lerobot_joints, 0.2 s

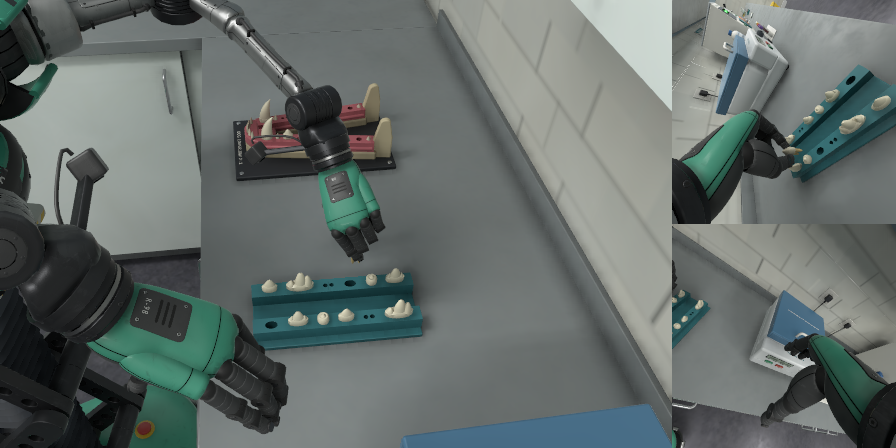R joints 69 70 -32 123 -105 98 -138, 427 -278 323, 0 0 -100, 100 0 0, 96, tips 15 -12 123, 21 106 124, 4 106 125, -13 107 122, -28 104 102. L joints 98 43 -106 93 100 -36 -42, 564 83 113, 35 6 -94, -18 98 0, 0, tips 15 -36 125, 16 -58 125, 7 -44 66, -10 -41 60, -21 -40 54. Torso joints 330. Camera 537 -549 800, -1 70 -71, 100 4 3
{"right_j1.pos": 68.9, "right_j2.pos": 70.2, "right_j3.pos": -31.9, "right_j4.pos": 123.1, "right_j5.pos": -105.1, "right_j6.pos": 98.3, "right_j7.pos": -137.8, "right_grip.pos": 100, "right_thumb_x.pos": 14.9, "right_thumb_y.pos": -12.0, "right_thumb_z.pos": 123.1, "right_index_x.pos": 21.1, "right_index_y.pos": 105.6, "right_index_z.pos": 124.2, "right_middle_x.pos": 3.9, "right_middle_y.pos": 106.3, "right_middle_z.pos": 125.3, "right_ring_x.pos": -12.5, "right_ring_y.pos": 106.7, "right_ring_z.pos": 121.6, "right_little_x.pos": -28.2, "right_little_y.pos": 104.3, "right_little_z.pos": 102.2, "left_j1.pos": 98.2, "left_j2.pos": 42.8, "left_j3.pos": -105.7, "left_j4.pos": 92.5, "left_j5.pos": 100.2, "left_j6.pos": -36.5, "left_j7.pos": -41.5, "left_grip.pos": 0, "left_thumb_x.pos": 15.2, "left_thumb_y.pos": -36.1, "left_thumb_z.pos": 124.5, "left_index_x.pos": 15.7, "left_index_y.pos": -58.5, "left_index_z.pos": 125.4, "left_middle_x.pos": 6.8, "left_middle_y.pos": -43.8, "left_middle_z.pos": 66.3, "left_ring_x.pos": -9.8, "left_ring_y.pos": -40.6, "left_ring_z.pos": 59.7, "left_little_x.pos": -21.3, "left_little_y.pos": -40.1, "left_little_z.pos": 54.2, "t1.pos": 330.0}

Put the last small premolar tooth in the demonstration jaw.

{"right_j1.pos": 68.8, "right_j2.pos": 70.2, "right_j3.pos": -32.0, "right_j4.pos": 123.1, "right_j5.pos": -105.2, "right_j6.pos": 98.2, "right_j7.pos": -137.9, "right_grip.pos": 100, "right_thumb_x.pos": 14.9, "right_thumb_y.pos": -12.0, "right_thumb_z.pos": 123.1, "right_index_x.pos": 21.1, "right_index_y.pos": 105.6, "right_index_z.pos": 124.3, "right_middle_x.pos": 3.9, "right_middle_y.pos": 106.3, "right_middle_z.pos": 125.3, "right_ring_x.pos": -12.6, "right_ring_y.pos": 106.7, "right_ring_z.pos": 121.6, "right_little_x.pos": -28.2, "right_little_y.pos": 104.3, "right_little_z.pos": 102.2, "left_j1.pos": 99.7, "left_j2.pos": 52.8, "left_j3.pos": -106.1, "left_j4.pos": 98.9, "left_j5.pos": 101.7, "left_j6.pos": -37.9, "left_j7.pos": -45.3, "left_grip.pos": 0, "left_thumb_x.pos": 16.0, "left_thumb_y.pos": -42.7, "left_thumb_z.pos": 122.7, "left_index_x.pos": 16.7, "left_index_y.pos": -51.9, "left_index_z.pos": 123.4, "left_middle_x.pos": 6.8, "left_middle_y.pos": -43.7, "left_middle_z.pos": 66.0, "left_ring_x.pos": -9.9, "left_ring_y.pos": -40.8, "left_ring_z.pos": 59.3, "left_little_x.pos": -20.9, "left_little_y.pos": -40.1, "left_little_z.pos": 54.3, "t1.pos": 330.2}
